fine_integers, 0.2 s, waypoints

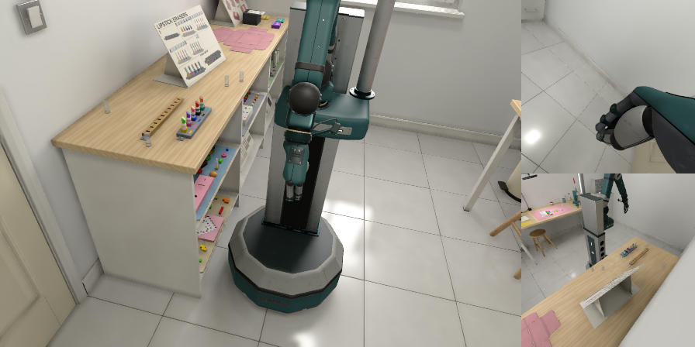R 497 24 947, -15 1 -99, 99 0 -15, 0, tips 15 41 124, 24 50 125, 6 50 125. Base. Camera 1166 61 1526, -77 -15 -62, -23 97 6
49694,2392,94704,-21348,-21430,1541,0,1505,4102,12391,2400,4992,12494,646,4971,12472,0,0,0

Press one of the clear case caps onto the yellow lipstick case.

50054,-5278,94453,-23071,-19788,1282,0,1514,4442,12286,2346,4865,12430,633,4838,12408,-5,0,-3
